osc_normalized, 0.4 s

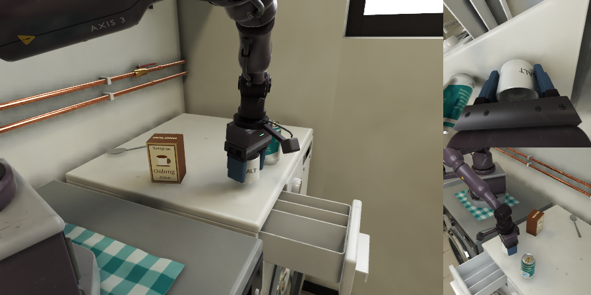R 455 -12 44, -1 9 -100, -100 -8 0, 59. Camera 15 -365 338, 66 64 -40, 68 -73 -3

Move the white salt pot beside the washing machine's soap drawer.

[-0.003, -0.004, -0.101, 0.000, 0.000, 0.000, -0.05]
